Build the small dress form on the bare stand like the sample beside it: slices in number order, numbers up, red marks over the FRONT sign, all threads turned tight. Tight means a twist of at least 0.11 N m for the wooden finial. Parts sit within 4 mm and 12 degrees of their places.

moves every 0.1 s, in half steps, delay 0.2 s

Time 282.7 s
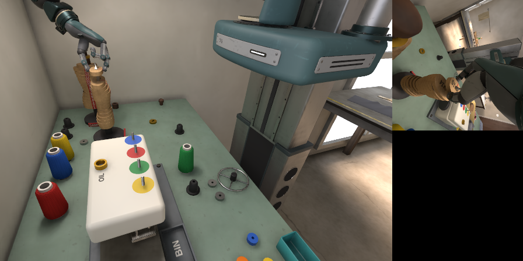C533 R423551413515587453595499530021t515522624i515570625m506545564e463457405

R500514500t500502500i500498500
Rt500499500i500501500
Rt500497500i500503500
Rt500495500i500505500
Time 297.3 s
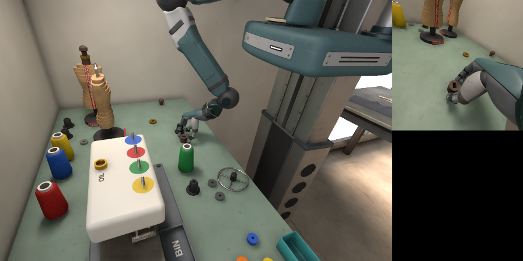C533 R498613412473593473429500570023t515520625i515573625m507543574e484496425

R499484492539450491500
R499490492547440490500
R499492490551436490500
R499492490553434490500
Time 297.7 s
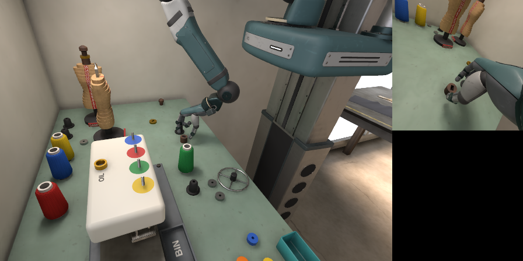C533 R498608412484598488412491547023t515520625i515573625m507543574e482490423

R497492490553434490500
R499492490553434492500
R501494490551436492500t500499500i500501500
R501498492543446493500
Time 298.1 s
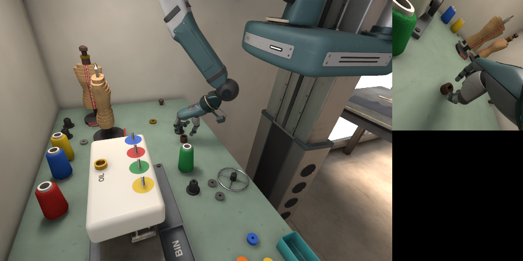C533 R498606411489597520401489497023t515520625i515573625m507543574e480487417

R500502496532460497500
R500504498518478499500
hold
hold
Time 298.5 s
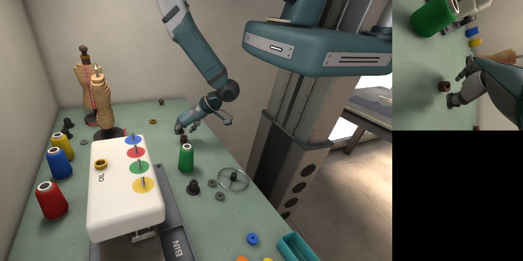C533 R498606411481589542408499461024t515519625i515574625m507543574e479487411

hold
R500514500
R500530500t500506500i500495500
R500534500
